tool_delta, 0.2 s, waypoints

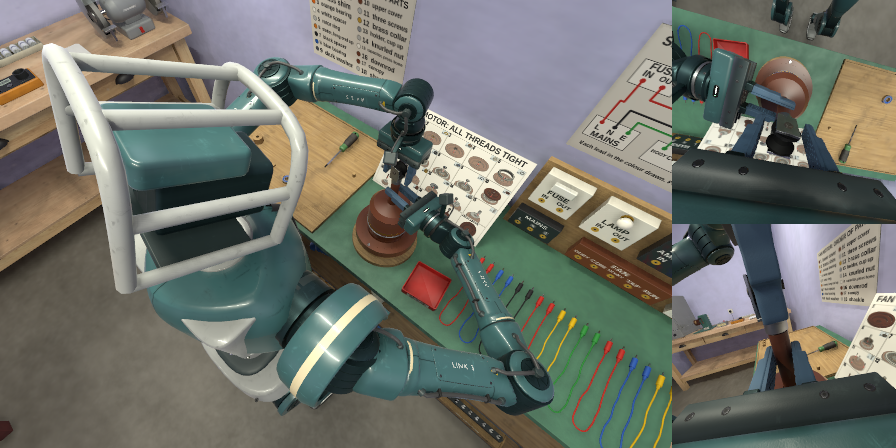R 131 666 507, -62 0 78, 78 0 62, 22. L 132 603 507, -1 100 0, -74 -1 67, 52. Base. Camera 928, -3 85 52, 100 3 0

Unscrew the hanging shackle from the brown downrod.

R500500499500498500488 L500500500500500500473 B499500500
